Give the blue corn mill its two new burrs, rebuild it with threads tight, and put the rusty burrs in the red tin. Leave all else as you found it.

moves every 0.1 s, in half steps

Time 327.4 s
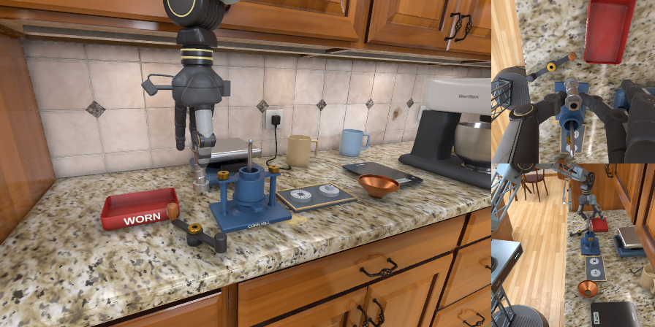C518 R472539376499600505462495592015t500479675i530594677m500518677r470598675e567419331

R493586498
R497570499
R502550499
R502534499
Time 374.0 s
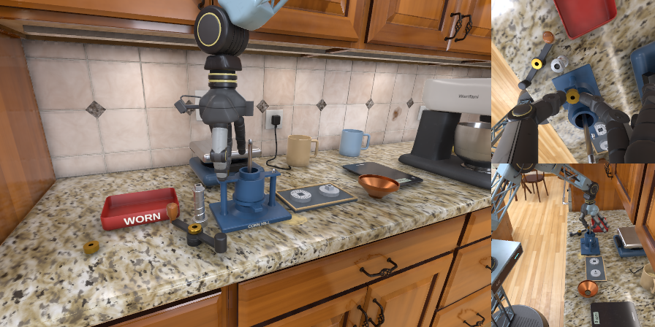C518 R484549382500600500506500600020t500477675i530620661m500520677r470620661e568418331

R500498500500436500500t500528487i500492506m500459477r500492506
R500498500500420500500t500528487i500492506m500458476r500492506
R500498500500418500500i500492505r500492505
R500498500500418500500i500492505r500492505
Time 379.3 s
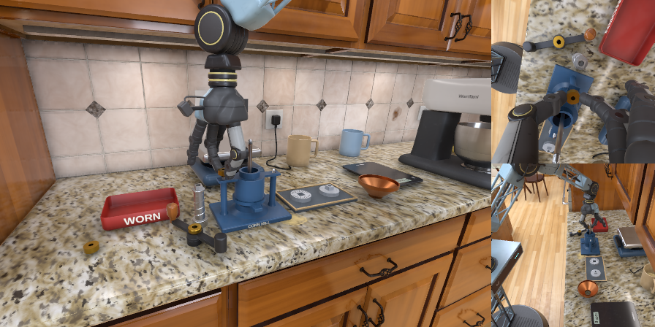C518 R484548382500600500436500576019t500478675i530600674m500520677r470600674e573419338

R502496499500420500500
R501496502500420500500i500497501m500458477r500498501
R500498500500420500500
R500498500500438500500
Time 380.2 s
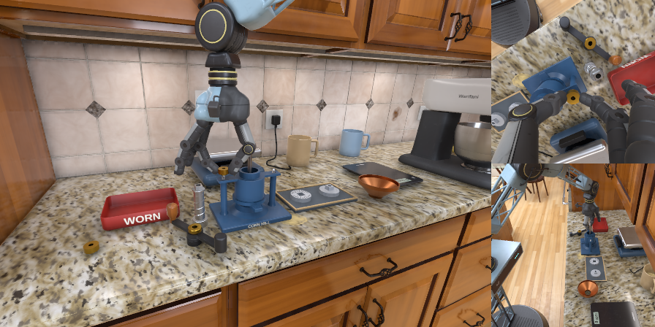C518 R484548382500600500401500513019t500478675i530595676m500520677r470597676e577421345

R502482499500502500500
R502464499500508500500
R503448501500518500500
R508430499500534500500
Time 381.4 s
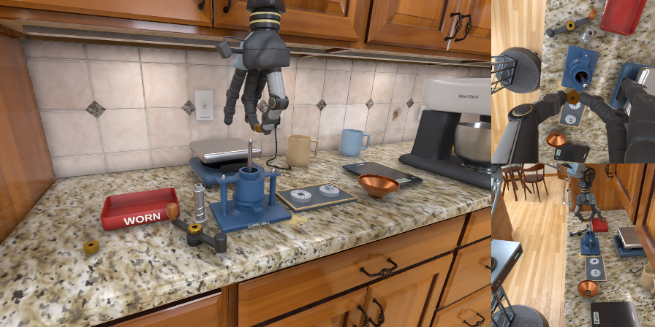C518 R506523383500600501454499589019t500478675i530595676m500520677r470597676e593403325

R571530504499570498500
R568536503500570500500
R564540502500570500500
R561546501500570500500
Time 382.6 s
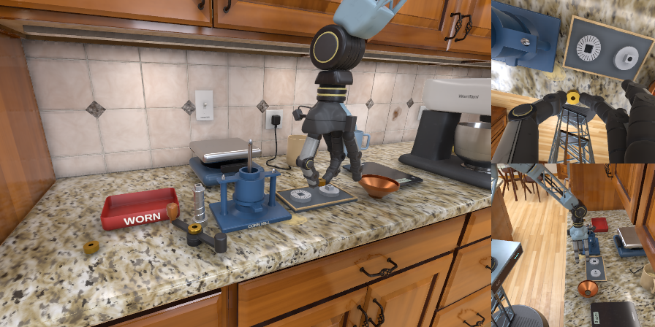C518 R543557384500600500588500548019t500478675i530595676m500520677r470597676e593403323

R528578501502556499500
R519568500502544499500
R510556499502530499500
R504540499500518500500
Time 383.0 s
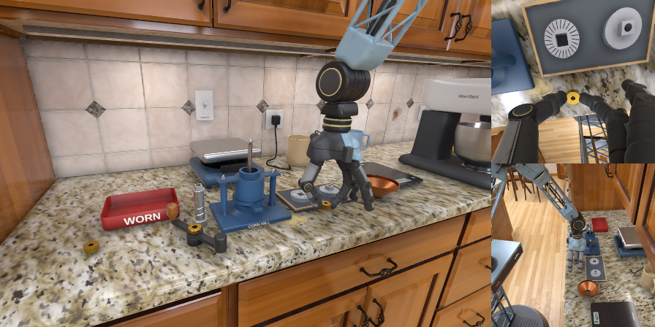C518 R547572384500600500599500516019t500478675i530595676m500520677r470597676e585408329

R502530499500508500500
R501518502
R502512499
R500504500
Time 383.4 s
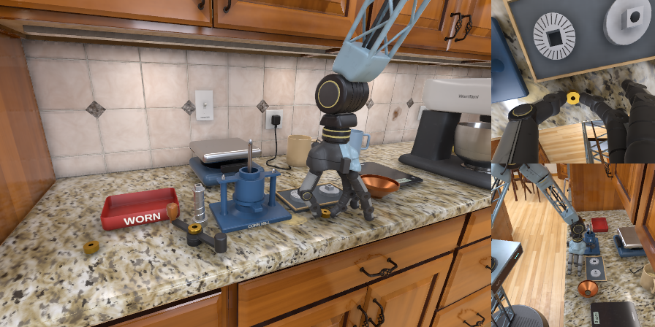C518 R547576384500600500599500512019t500478675i530595676m500520677r470597676e582410331

R500502500
Rm500457476r500499500
hold
Rt500522491m500466483
Rt500507498m500488496r500501500
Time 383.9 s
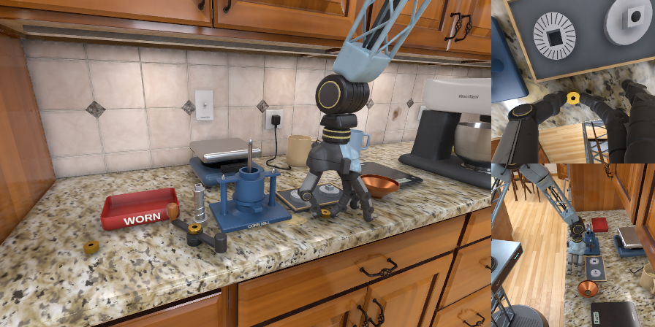C518 R547576384500600500599500512019t500478675i530595676m500520677r470596676e582410331

Rt500499500m500500501
Rm500501500
Rt500499500
Rm500501500
Rt500498500m500502500
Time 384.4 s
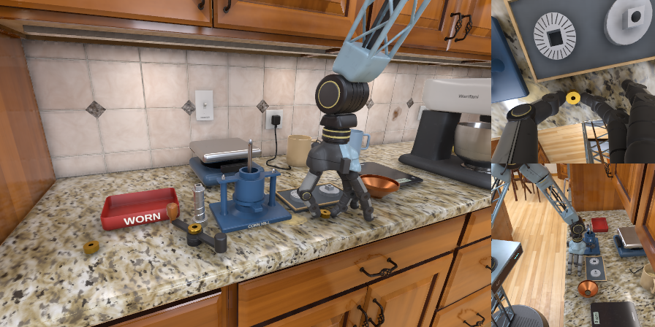C518 R547576384500600500599500512024t500476675i530595676m500522677r470597676e582410331

Rt500493500i500510495m500507500r500509495
Rt500491500i500519489m500509500r500515491
Rt500490501i500520488m500509501r500516490
Rt500491501i500518488m500508501r500515490
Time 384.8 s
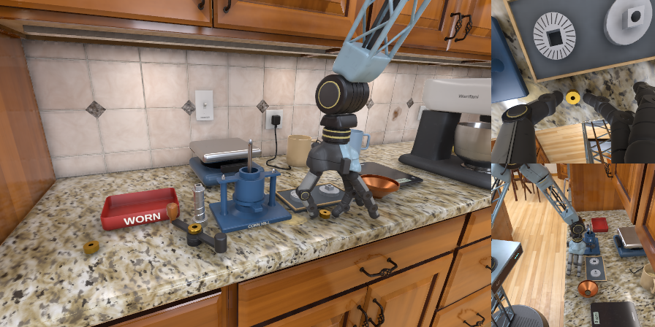C518 R547576384500600500599500512037t500469675i530613666m500529677r470612667e582410331

Rt500493501i500511492r500513490
Rt500499501i500509493m500500501r500510491
Rt500508499i500501499m500487497r500503497
Rt500519495i500494505m500473491r500499501
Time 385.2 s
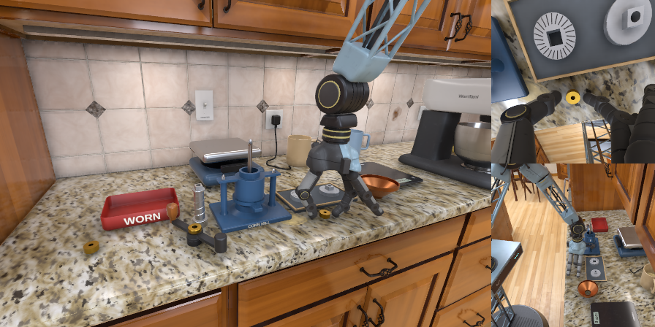C518 R547576384500600500599500512033t500469675i530622659m500524676r470619662e582410331

Rt500527491m500462484r500496503
Rt500496502i500504496m500511504r500505496
Rt500493503i500507494m500515505r500506495
Rt500492503m500517505r500507493
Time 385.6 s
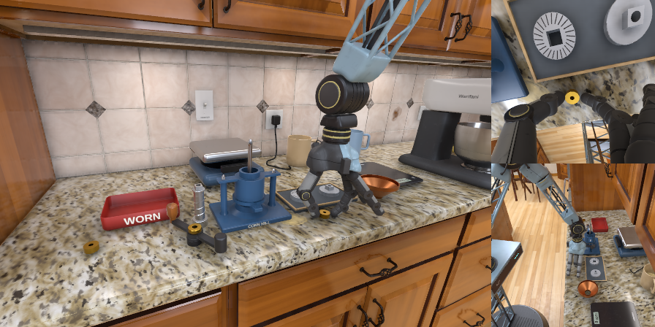C518 R547576384500600500599500512031t500472675i530623658m500526677r470622660e582410331

Rt500492502m500510502
Rt500493501m500507501r500503497
R500502500t500494501m500506501r500503497
R500492500r500503497
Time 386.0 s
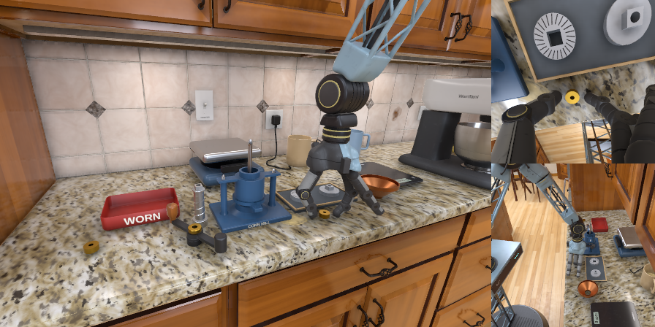C518 R547576384500600500599500512042t500466676i530625657m500532678r470620661e582410331

R500480500r500503497
R500466500t500501500m500499500r500503497
R502462499t500503499m500496499r500503497
R500474500m500495499
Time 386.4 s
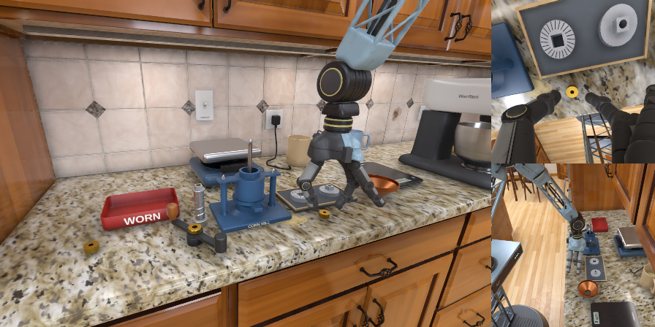C518 R547570384500600500599500512043t500466676i530625657m500532678r470618663e585407328

Rt500503499r500503497
Rt500502500r500503497
hold
R500498500t500498500m500502500r500505496e508498504
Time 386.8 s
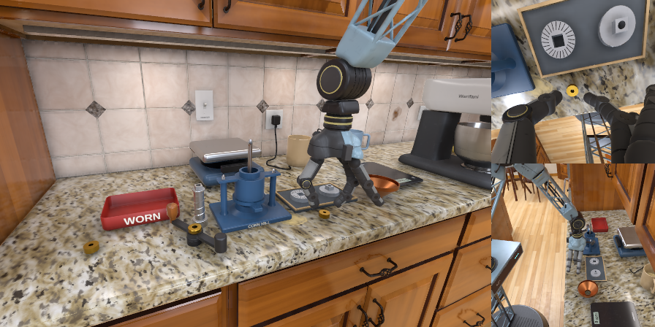C518 R547569384500600500599500513038t500468676i530625657m500530678r470616665e586407327

R500482500500492500500t500494500m500506500e516490497
R500464500500480500500t500491500m500509500
R496444499500466500500t500489500m500511500r500505496
R487432500500454500500t500488500m500511500r500504496
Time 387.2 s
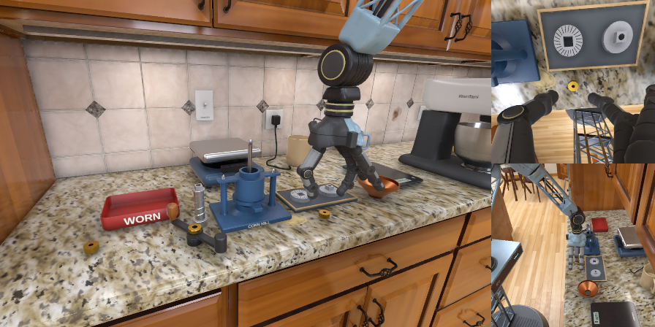C518 R546561384500600500595500530057t500459676i530625657m500540678r470621660e590404325

R477426501500442500500t500487500m500512500
R469426502500436500500t500487500m500512500r500504496
R457434504499432498500t500489500m500510500
R447444505499430498500
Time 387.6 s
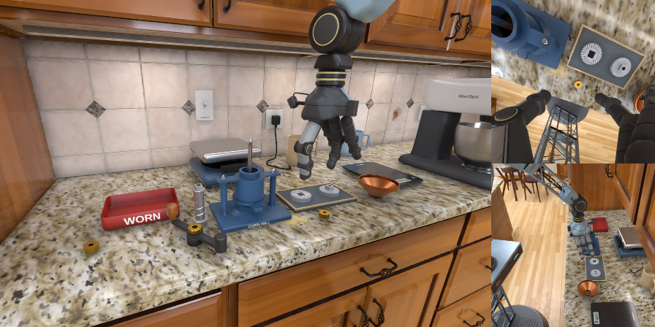C518 R539546385500600501571499571084t500446676i530625657m500553678r470621660e597400320

R437460506498430501500
R432470506498430501500
R429482507500430500500m500501500r500505496
R424490506500432500500
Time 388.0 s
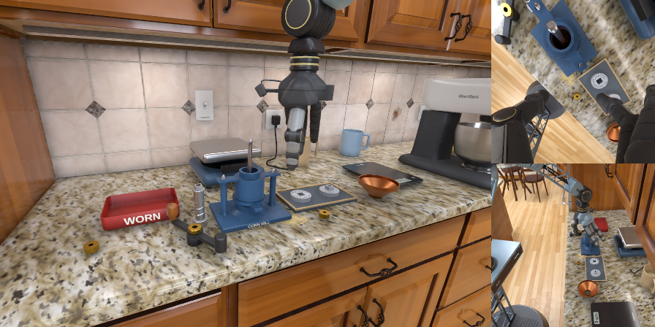C518 R524540386500600501526499597088t500443676i530625657m500554678r470623658e595402323

R420500506500432500500r500503497
R418506506500432500500
R420514506500438500500
R428516505500448500500
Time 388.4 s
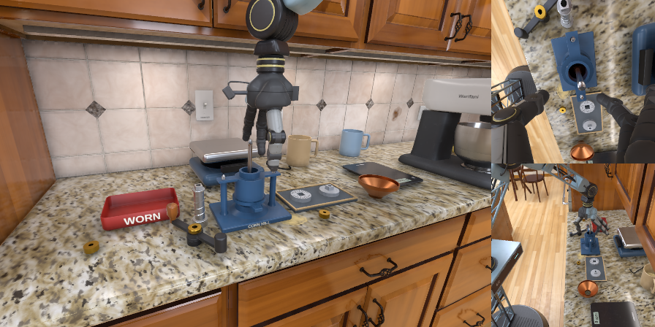C518 R507542388501600500479500598088t500443676i530625657m500555678r470625656e587408331

R441518505501460502500
R455514504501472502500
R475508502
R492502501501496502500
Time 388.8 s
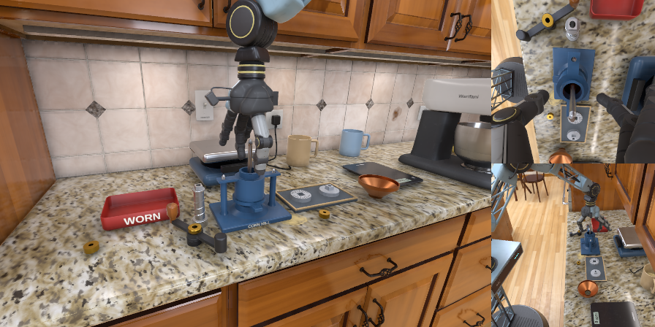C518 R499544388501600500462500593088t500443676i530625657m500555678r470625656e582413336

hold
hold
hold
hold
R502514499
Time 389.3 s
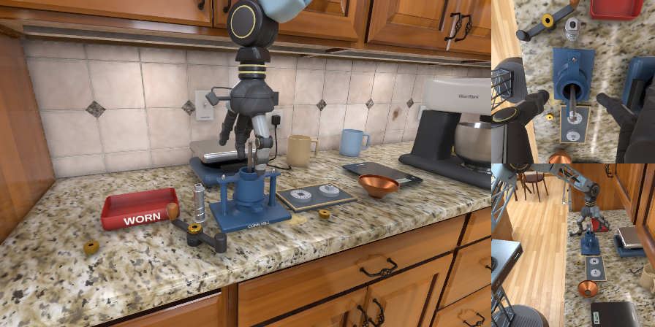C518 R499544388500600500462500593088t500443676i530625657m500555678r470625656e582413336

R502530499
R500544500
R500546500
R501538497
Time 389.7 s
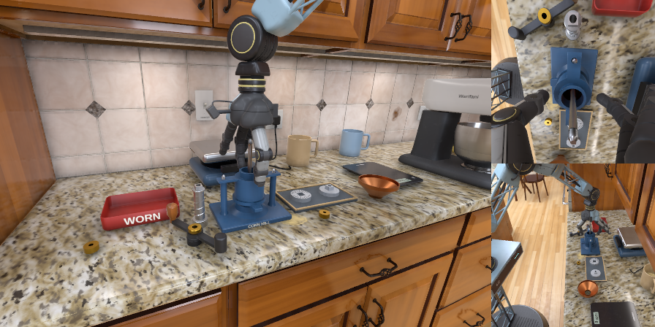C518 R499552388500600500462500593088t500443676i530625657m500555678r470625656e580415339

R500526500
R502514499
hold
hold
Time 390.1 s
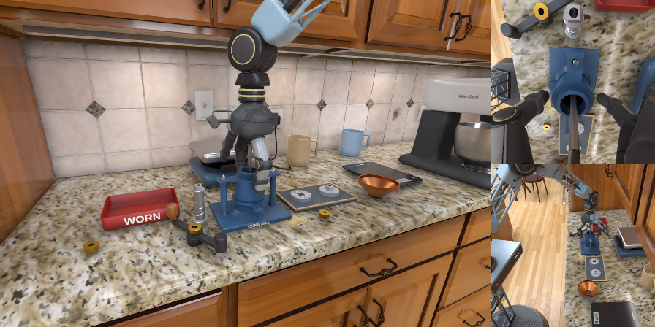C518 R500556388500600500462500593088t500443676i530625657m500555678r470625656e578417340

hold
Rt500501500m500498500
Rt500505500m500495500
R500498500t500508500m500491500
Rt500511500m500489500
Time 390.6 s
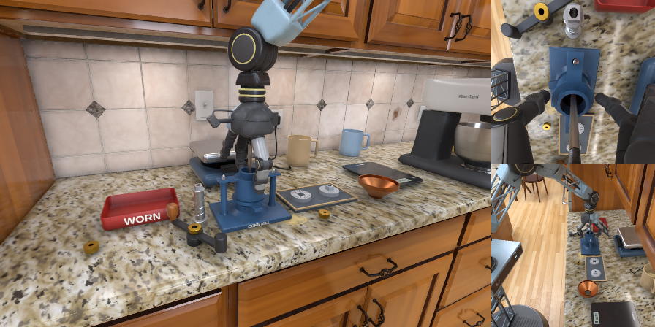C518 R500556388500600500462500593081t500447676i530625657m500550678r470625656e578417340

Rt500504500i500499501m500494500r500499501
Rt500515498i500495504m500478496r500494505
Rt500527494i500493506m500460488r500493506
Rt500535490i500493506m500449481r500493506
